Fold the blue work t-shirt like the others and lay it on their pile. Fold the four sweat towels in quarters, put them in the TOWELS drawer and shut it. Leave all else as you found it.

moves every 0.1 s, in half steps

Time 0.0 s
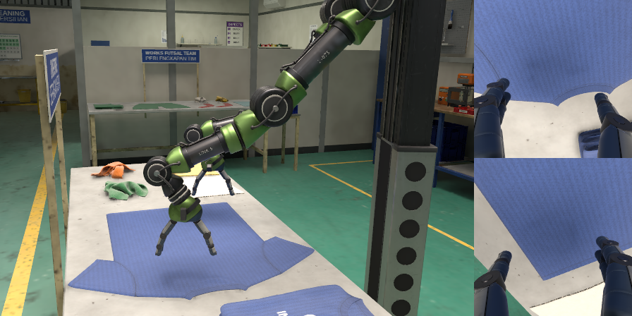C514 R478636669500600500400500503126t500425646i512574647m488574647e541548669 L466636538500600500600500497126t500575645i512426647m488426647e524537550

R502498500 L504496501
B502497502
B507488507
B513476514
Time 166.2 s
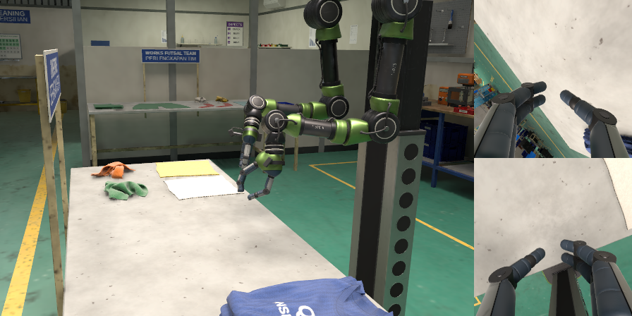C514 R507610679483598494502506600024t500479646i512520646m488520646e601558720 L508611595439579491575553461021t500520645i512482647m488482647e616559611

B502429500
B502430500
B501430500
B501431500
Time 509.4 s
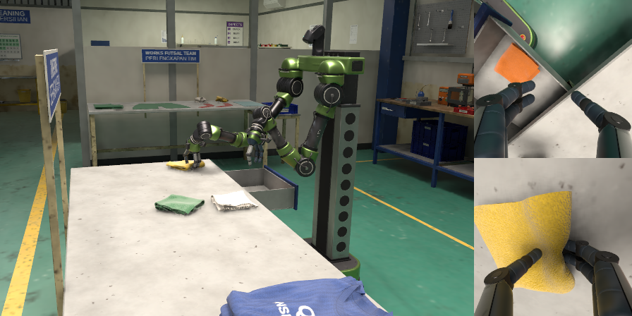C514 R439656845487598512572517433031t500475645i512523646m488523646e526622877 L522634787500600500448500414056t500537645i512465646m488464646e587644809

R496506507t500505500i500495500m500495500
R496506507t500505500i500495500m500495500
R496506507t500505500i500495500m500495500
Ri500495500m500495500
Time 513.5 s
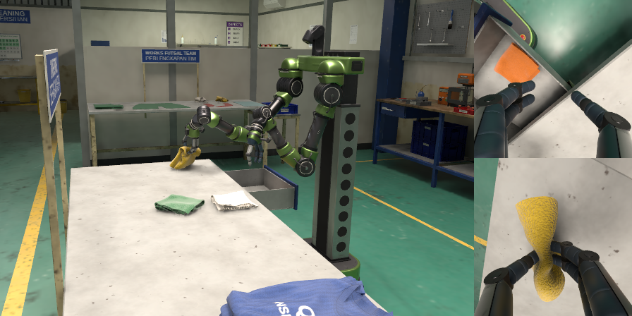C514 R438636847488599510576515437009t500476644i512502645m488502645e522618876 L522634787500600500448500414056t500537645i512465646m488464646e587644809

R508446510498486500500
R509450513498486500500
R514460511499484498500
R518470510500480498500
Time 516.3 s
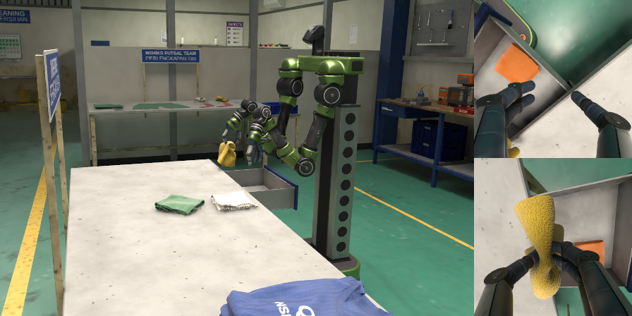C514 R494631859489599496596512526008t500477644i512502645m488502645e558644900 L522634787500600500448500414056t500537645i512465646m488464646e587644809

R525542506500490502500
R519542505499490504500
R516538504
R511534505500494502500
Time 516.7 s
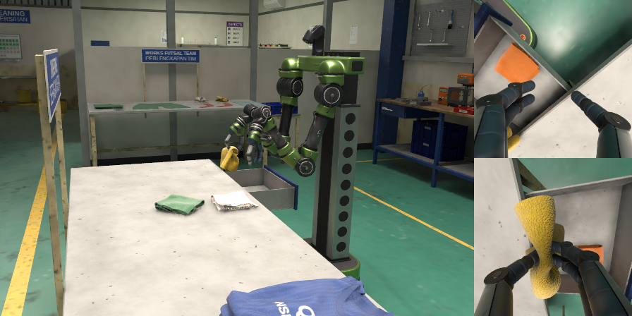C514 R498638860488599496595513530008t500477644i512502645m488501645e566647906 L522634787500600500448500414056t500537645i512465646m488464646e587644809

R507528504500494502500
R505524503
hold
R504506501
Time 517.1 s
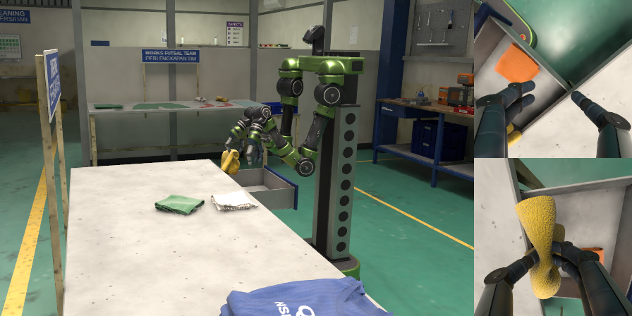C514 R498642860487599495594514532008t500477644i512502645m488501645e570647910 L522634787500600500448500414056t500537645i512465646m488464646e587644809

hold
hold
hold
hold
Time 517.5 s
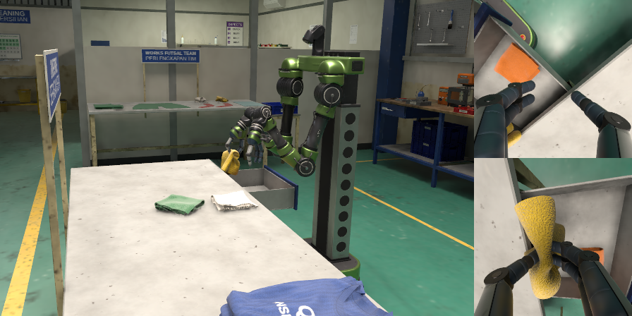C514 R498642860487599495594514532008t500477644i512502645m488501645e570647910 L522634787500600500448500414056t500537645i512465646m488464646e587644809

hold
hold
R508500502
R513500505
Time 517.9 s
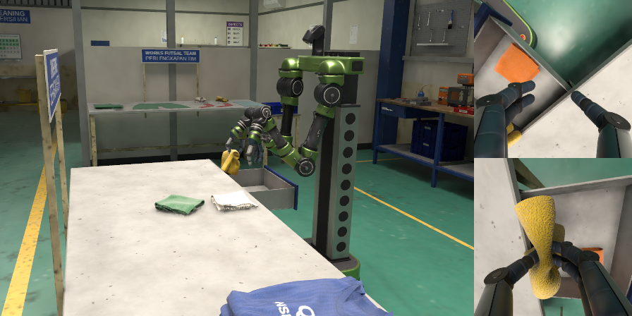C514 R499642861487599495594514532008t500477644i512502645m488501645e571647910 L522634787500600500448500414056t500537645i512465646m488464646e587644809

R521504507501498502500
R527506508
R531510509
R532512512500500502500
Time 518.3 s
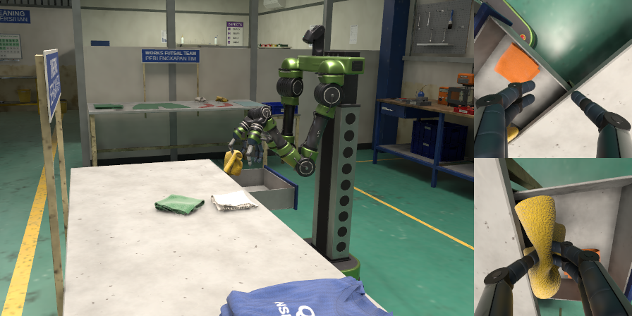C514 R503643862486599496594514532008t500477644i512502645m488501645e574648913 L522634787500600500448500414056t500537645i512465646m488464646e587644809

R526516510
R519518507498500501500
R511522505497498503500
R506524501
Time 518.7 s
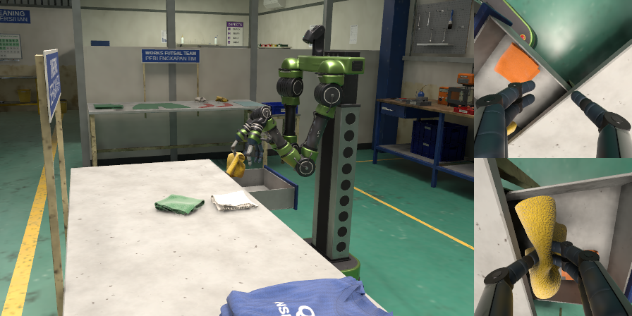C514 R506647863485599495593516532008t500477644i512502645m488501645e579648918 L522634787500600500448500414056t500537645i512465646m488464646e587644809

R504530501499500504500
R502532500499500504500
R500538500499500506500
R498538500
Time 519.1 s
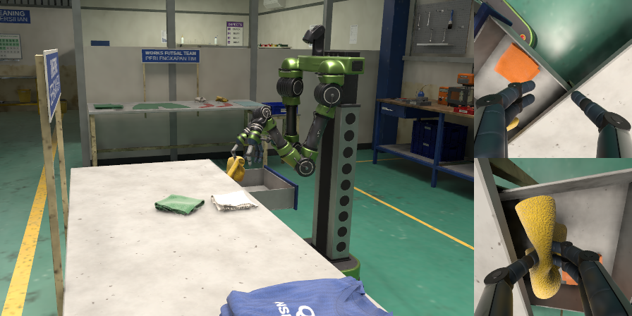C514 R506653863483598494593518532008t500477644i512502645m488501645e584647922 L522634787500600500448500414056t500537645i512465646m488464646e587644809

R498540500499498506500
R498538500499498506500
R496538499
R491536496497500505500
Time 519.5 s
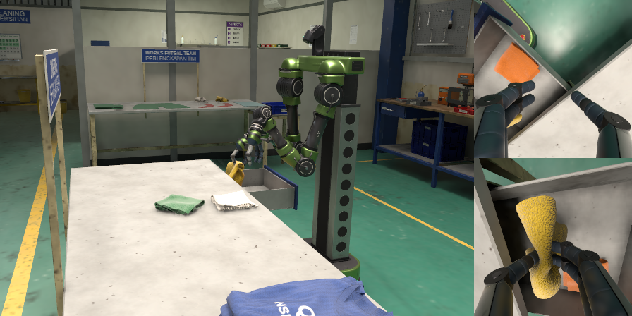C514 R505660863480598493592521532008t500477644i512501645m488501645e588647926 L522634787500600500448500414056t500537645i512465646m488464646e587644809

R485534494496500507500
R479534493
R473534492498500508500
R472534489498500508500
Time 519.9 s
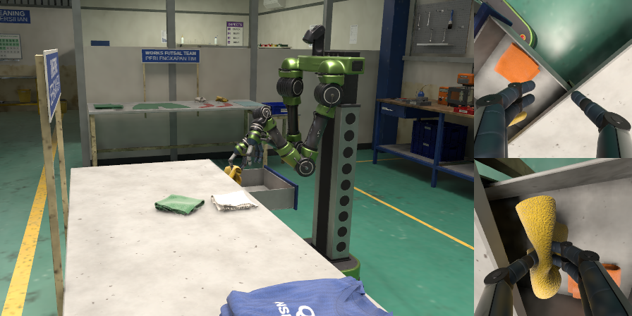C514 R501666861477597492592524531008t500476644i512501645m488501645e589647927 L522634787500600500448500414056t500537645i512465646m488464646e587644809

R474530490498498508500
R477528492498498508500
R481526493496500507500
R487524495496500507500
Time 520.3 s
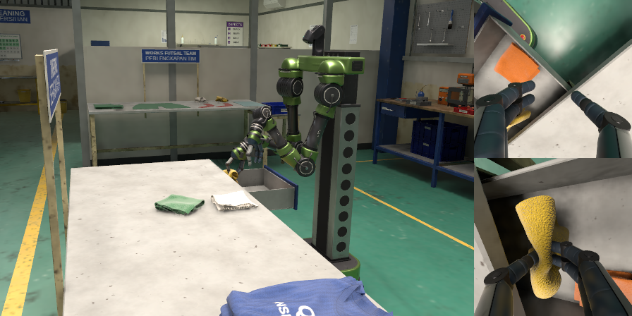C514 R497671860473596491591528531008t500476644i512501645m488501645e589647926 L522634787500600500448500414056t500537645i512465646m488464646e587644809

R493520496
R498518500499498506500
R509518504499500506500
R523516508
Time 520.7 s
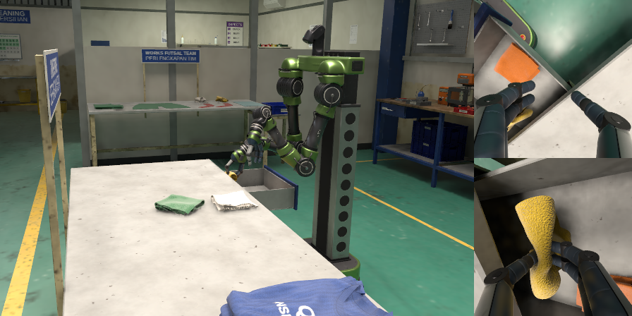C514 R496675860471595490590531531008t500476644i512501645m488501645e590646927 L522634787500600500448500414056t500537645i512465646m488464646e587644809

R536516513499500504500
R544514515
R545516517
R542516514
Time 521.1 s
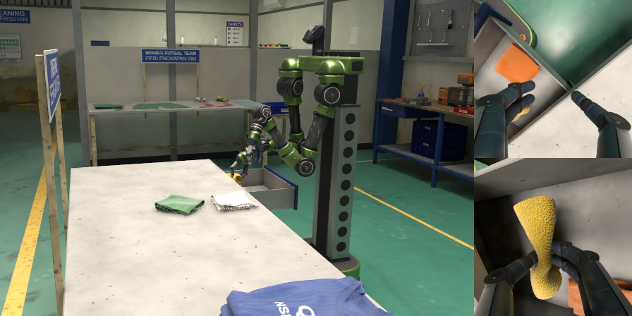C514 R503677862469595490590532530008t500476644i512501645m488501645e595644934 L522634787500600500448500414056t500537645i512465646m488464646e587644809

R542516514500498498500
R542516514501500496500
R540514514501500496500
R536512513501500496500
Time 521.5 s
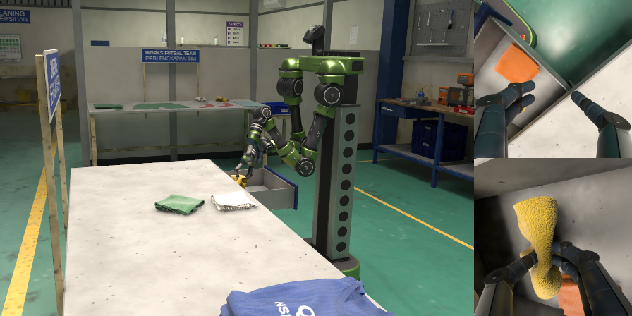C514 R510680864471595490590531531008t500476644i512501645m488501645e598643939 L522634787500600500448500414056t500537645i512465646m488464646e587644809

R528510511
R523508508
hold
R508502502
